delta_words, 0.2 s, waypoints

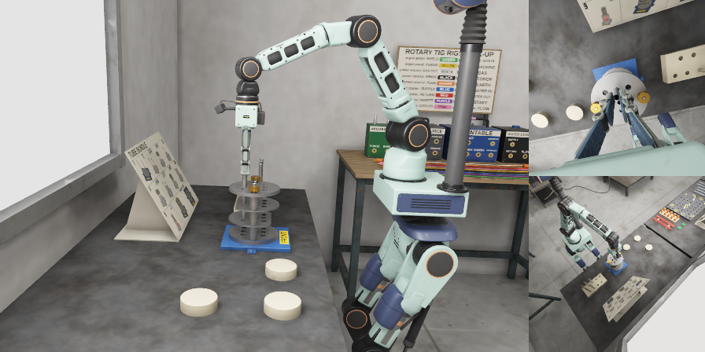R -45 286 1309, 0 100 -1, 0 1 100, 13. Base. Camera 1360, 1 23 97, 100 -4 0

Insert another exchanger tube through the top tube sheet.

R down 24 away 1 tipaway 0 close 13 B500500500
